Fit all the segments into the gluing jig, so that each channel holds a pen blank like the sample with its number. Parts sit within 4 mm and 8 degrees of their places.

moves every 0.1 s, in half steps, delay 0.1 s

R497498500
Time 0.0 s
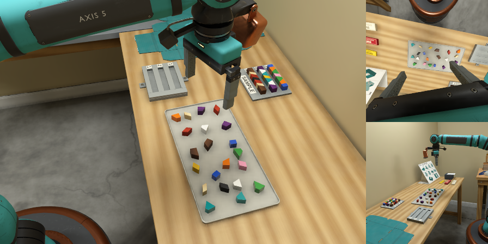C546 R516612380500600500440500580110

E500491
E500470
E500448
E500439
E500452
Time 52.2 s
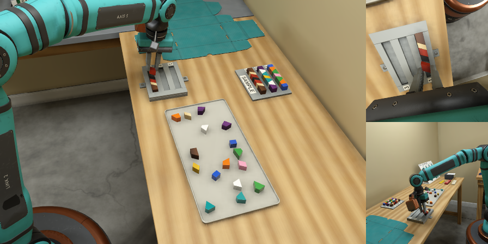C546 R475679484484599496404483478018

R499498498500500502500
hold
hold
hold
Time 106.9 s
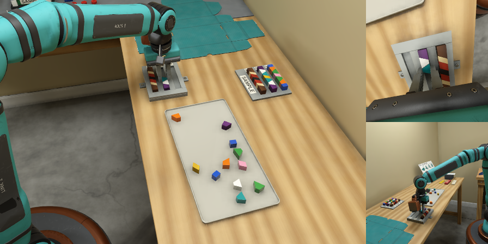C546 R486685477502600501403502476018

hold
hold
R499498498500500500510
R499498498500500500508
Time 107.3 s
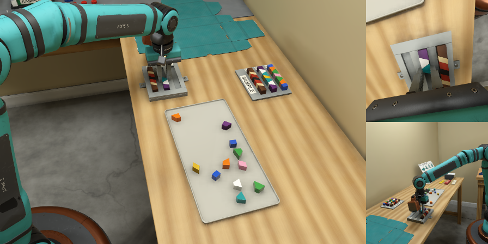C546 R486685477500600500403500476026

hold
hold
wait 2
R500474498
R501454494500500498503
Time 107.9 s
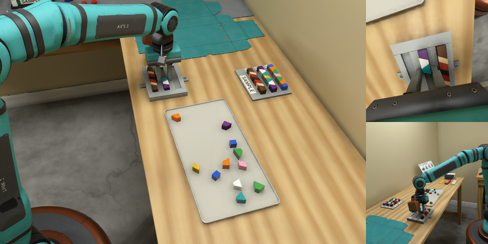C546 R486685477500600500403500476026

R506444475500504498500
R514452446500506500500
R526466403500512500500
R537476369500516500500
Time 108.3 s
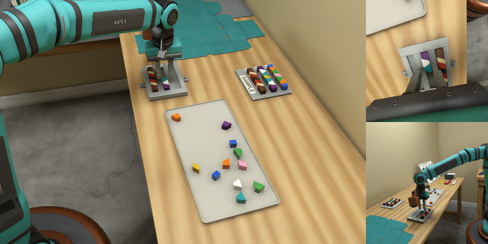C546 R488677471500600500402500479029

R545484344500520500500
R547488334500520500500
R549492330500522500500
R548496329500522500500
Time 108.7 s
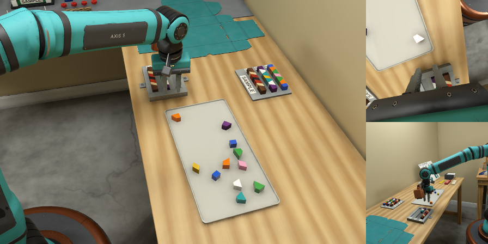C546 R496675445500600501401500490029

R549498328498522500500
R547504327498522500500
R548508326498522500500
R548510329498522498500
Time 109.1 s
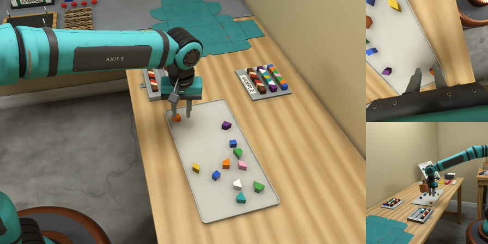C546 R503675421499600501400499501029

R545514339498520498500
R541518354498518498500
R531524385498514500500
R521528415498510500500
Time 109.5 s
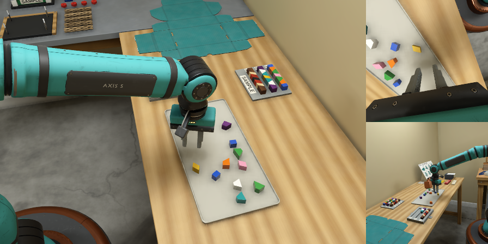C546 R510678393500600501401499513029

R512522452
R505512477498502498500
hold
hold
